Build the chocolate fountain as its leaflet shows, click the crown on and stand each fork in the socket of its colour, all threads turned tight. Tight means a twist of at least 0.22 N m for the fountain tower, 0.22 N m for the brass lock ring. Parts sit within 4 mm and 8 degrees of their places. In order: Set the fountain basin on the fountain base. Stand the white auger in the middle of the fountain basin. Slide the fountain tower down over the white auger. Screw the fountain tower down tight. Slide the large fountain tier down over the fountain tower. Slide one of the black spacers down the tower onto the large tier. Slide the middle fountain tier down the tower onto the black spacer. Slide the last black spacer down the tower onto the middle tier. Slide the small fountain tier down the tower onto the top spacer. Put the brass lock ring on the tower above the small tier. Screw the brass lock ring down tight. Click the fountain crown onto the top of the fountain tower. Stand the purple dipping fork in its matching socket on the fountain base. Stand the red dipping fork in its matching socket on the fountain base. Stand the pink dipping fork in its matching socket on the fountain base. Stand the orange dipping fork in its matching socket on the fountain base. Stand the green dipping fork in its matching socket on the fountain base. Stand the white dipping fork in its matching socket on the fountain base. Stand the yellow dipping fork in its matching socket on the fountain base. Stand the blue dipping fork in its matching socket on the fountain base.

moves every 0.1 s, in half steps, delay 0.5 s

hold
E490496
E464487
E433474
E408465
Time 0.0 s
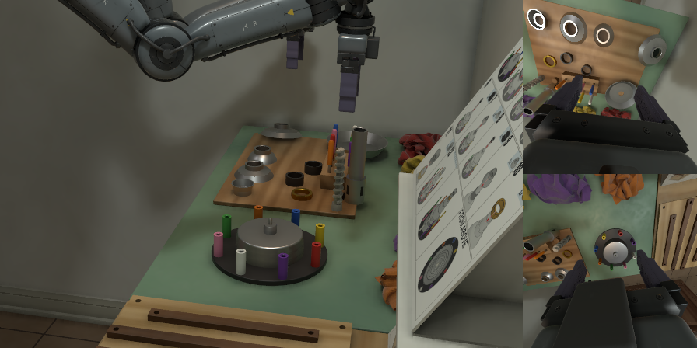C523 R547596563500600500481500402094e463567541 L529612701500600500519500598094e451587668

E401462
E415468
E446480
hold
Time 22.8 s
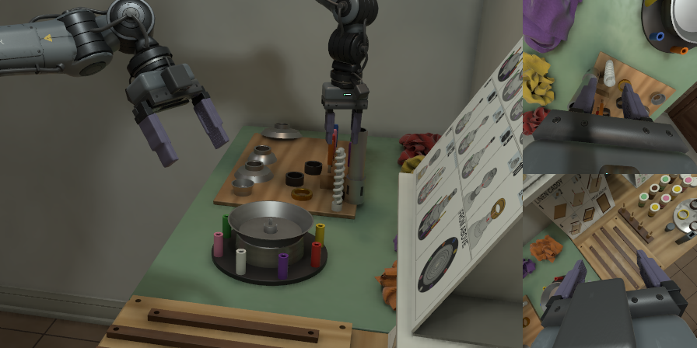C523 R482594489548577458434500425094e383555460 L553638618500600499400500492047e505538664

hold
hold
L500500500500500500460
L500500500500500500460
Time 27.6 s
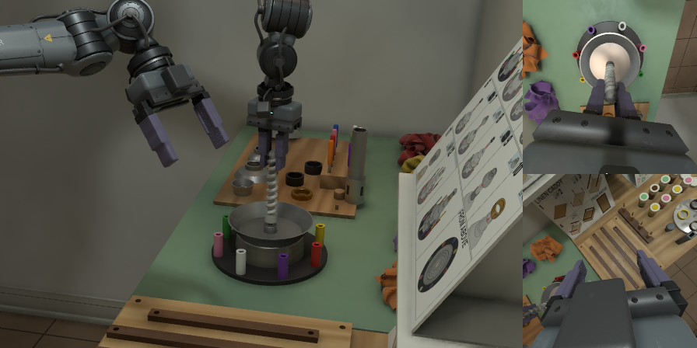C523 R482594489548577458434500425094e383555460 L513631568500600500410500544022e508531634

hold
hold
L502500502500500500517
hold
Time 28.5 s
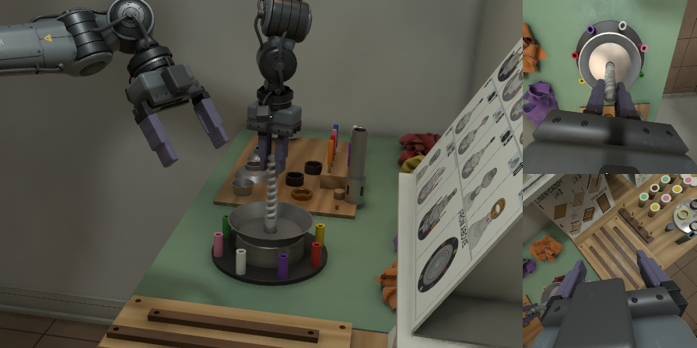C523 R482594489548577458434500425094e383555460 L513633568500600500410500544022e507532634

hold
hold
hold
hold
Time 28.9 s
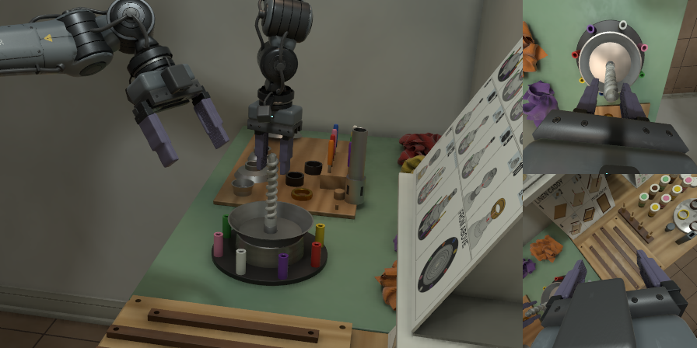C523 R482594489548577458434500425094e383555460 L513633568500600500410500544039e507532634

L500480500
L500460500
L502454502500498500500
L505460508500494500500
L522468526500484500500e512466521
L538478549500474500500e513466537
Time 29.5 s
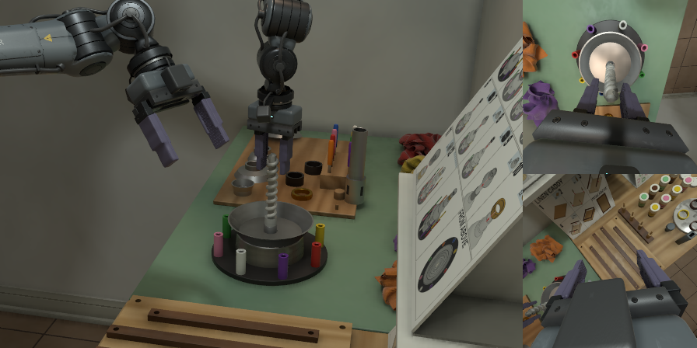C523 R482594489548577458434500425094e383555460 L513632568500600500410500544039e508531634

Re502496498 L556488567500458500500
L565496581500442502505
L565502583500436502500
L561504577500434500513
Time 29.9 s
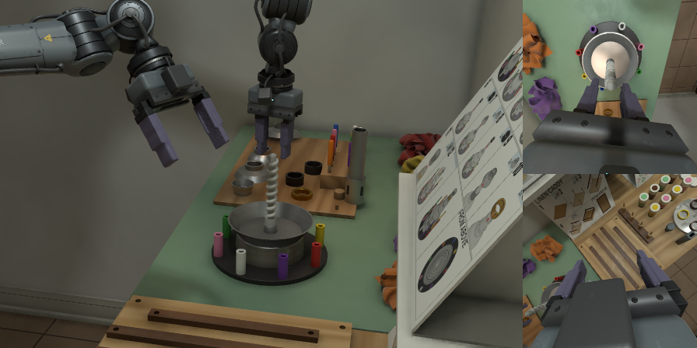C523 R482594489548577458434500425094e383555460 L514623569500600499408500540039e510525638

L560504573500434500500
L560506571500434500505
L558508573500434500500
L561508575500434500500
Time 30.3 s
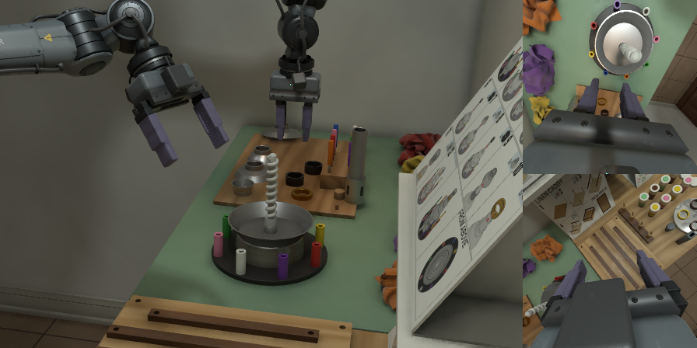C523 R482594489549577458434500424094e383554460 L525620583500600500401500511039e511523648

L565508581502434500500
L567510583502438498500
L567510581500448498500
L563508577500458500500
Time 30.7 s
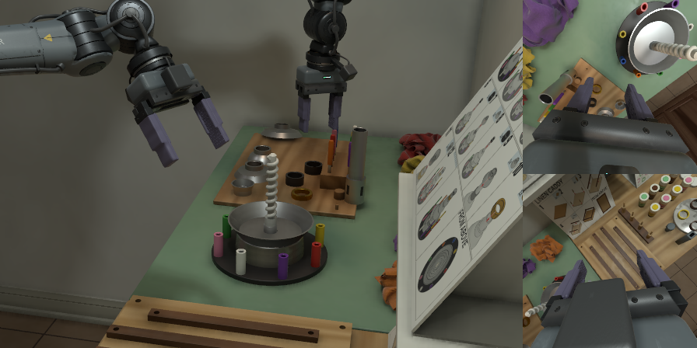C523 R482594489548577458434500425094e383554460 L540622602500600500411499454058e509525663

L547506556500476500500
L529506534
L513504517
hold
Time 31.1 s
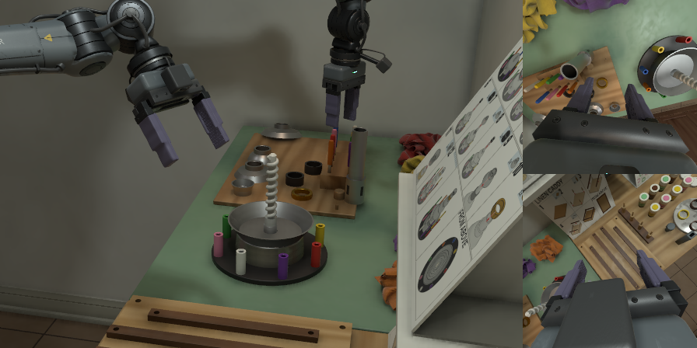C523 R482594489548577458434500425094e383554460 L555624620500600500443500418058e508527668

hold
hold
hold
L502520500
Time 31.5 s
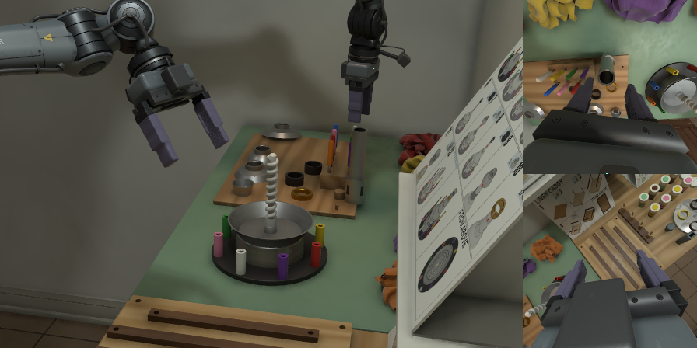C523 R482594489548577458434500425094e383554460 L564625631500600500457500410058e508527668

L504542502
L502558500
L502560500
L500550500
L500534500
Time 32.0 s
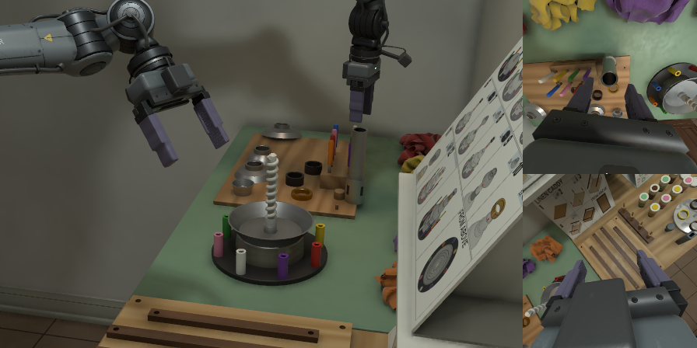C523 R482594489548577458434500425094e383554460 L564627631500600500456500410058e508528667

L502516500
hold
L500500500
L500500500500500500460
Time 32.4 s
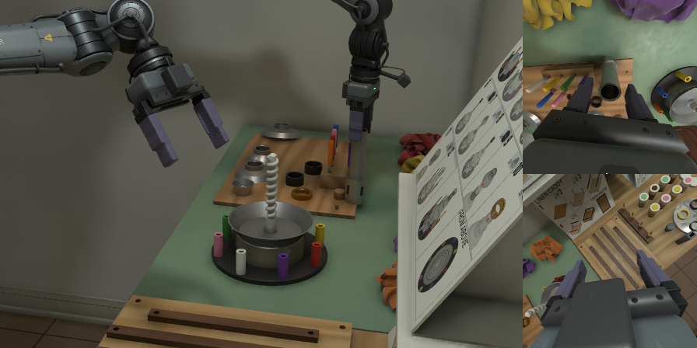C523 R482594489548577458434500425094e383554460 L564639631500600500456500410058e507535660

L500500500500500500460
L500500500500500500460
hold
hold
L500500500500500500460
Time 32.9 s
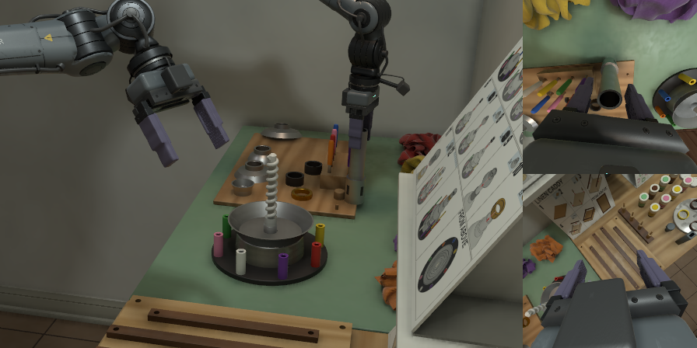C523 R482594489548577458434500425094e383554460 L565641631500600500456500410058e507536659

L500500500500500500464
hold
hold
hold
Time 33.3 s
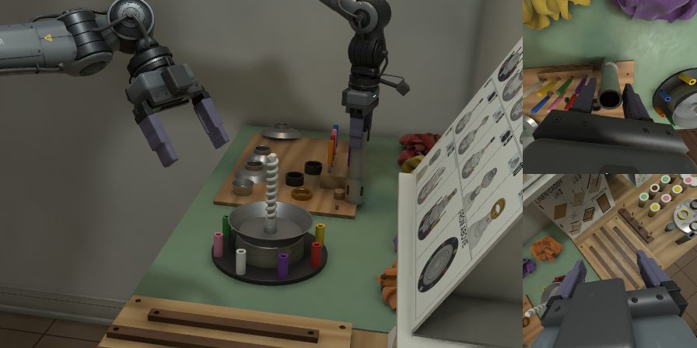C523 R482594489548577458434500425094e383554460 L565641631500600500456500410036e507536659

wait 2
L500478500
L498456500
L498436496500498500500
L489422485500494500500
L471414464500488500500
L455412444500484500500e504458526
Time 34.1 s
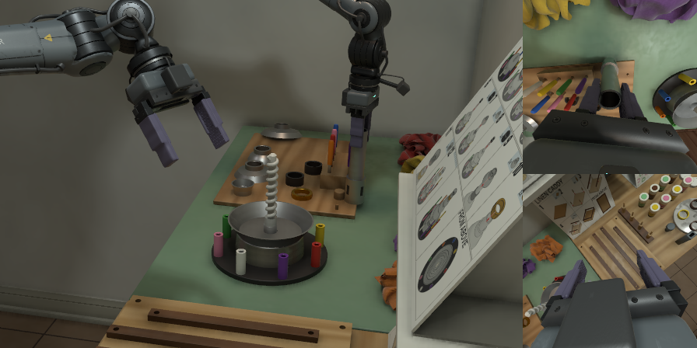C523 R482594489548577458434500425094e383554460 L564641631500600500456500410036e507536659

L444416427500482500500e509446507
L435422421500478502500e513432489
L431428416498476502500e514420477
Re500498500 L428434414498476502500e513420463
